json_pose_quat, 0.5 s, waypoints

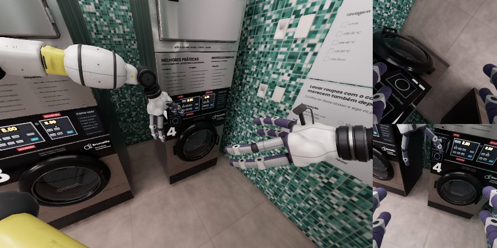R 618 -89 1085, 47 73 -49, 87 -48 12, 202, tips 29 -117 235, 29 116 235, -29 116 235, -29 -116 235. L 783 345 976, 31 -16 -94, -92 19 -34, 202, tips 29 117 235, 29 -117 234, -29 -114 235, -29 117 235. Camera 157 28 1404, 81 26 -52, 31 -95 0
{"right": {"position": [0.618, -0.089, 1.085], "rotation": [0.209, -0.728, -0.467, -0.457], "gripper": 0.202, "thumb": [0.029, -0.117, 0.235], "index": [0.029, 0.116, 0.235], "middle": [-0.029, 0.116, 0.235], "ring": [-0.029, -0.116, 0.235]}, "left": {"position": [0.783, 0.345, 0.976], "rotation": [0.071, -0.616, 0.768, -0.161], "gripper": 0.202, "thumb": [0.029, 0.117, 0.235], "index": [0.029, -0.117, 0.234], "middle": [-0.029, -0.114, 0.235], "ring": [-0.029, 0.117, 0.235]}}

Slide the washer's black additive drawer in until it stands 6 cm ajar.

{"right": {"rotation": [0.210, -0.728, -0.467, -0.457]}, "left": {"position": [0.813, 0.375, 0.975], "rotation": [0.070, -0.624, 0.762, -0.158], "middle": [-0.029, -0.119, 0.234]}}
